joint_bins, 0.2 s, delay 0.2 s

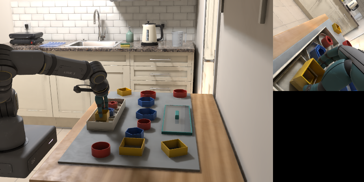R joints 64 48 92 118 -18 47 -60, 383 161 65, 2 1 -100, -2 100 1, 43, tips 13 11 105, 18 66 105, 4 66 105. Torso joints 487. Base. Camera 668 -943 487, -13 95 -28, 99 13 -1

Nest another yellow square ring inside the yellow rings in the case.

126 129 124 130 126 124 127 89 128 128 128 128 128 128 128 128 128 128 128 128 128
